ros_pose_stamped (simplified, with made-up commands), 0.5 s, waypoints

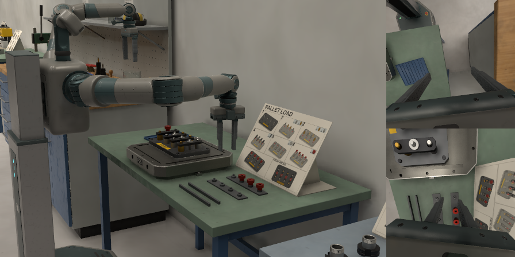R 557 -508 131, 0 1 -100, 98 -21 0, 44. L 540 467 394, 0 0 -100, 0 100 0, 128. Base. Camera -513 -2217 703, 46 86 -24, 88 -47 0
right_pose: {position: {x: 0.5567, y: -0.5083, z: 0.1307}, orientation: {x: -0.778, y: -0.628, z: -0.003, w: 0.003}}
right_gripper: {position: 0.0441}
left_pose: {position: {x: 0.5404, y: 0.4675, z: 0.3938}, orientation: {x: 0.000, y: -1.000, z: 0.001, w: 0.001}}
left_gripper: {position: 0.1280}
base: {forward: 0.0000, left: 0.0000, turn_left: 0.000}

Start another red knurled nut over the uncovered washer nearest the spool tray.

right_pose: {position: {x: 0.5751, y: -0.5871, z: 0.0879}, orientation: {x: -0.540, y: -0.841, z: -0.002, w: 0.000}}
